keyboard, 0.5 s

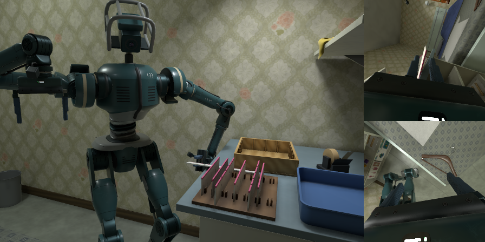R -413 131 748, 0 100 0, -86 0 -52, 110. L 76 405 1163, -37 -25 -90, -9 97 -23, 26. Base. Camera 1180, 0 18 98, 100 -2 0

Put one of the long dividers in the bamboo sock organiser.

L> a8 r7 s38 k1
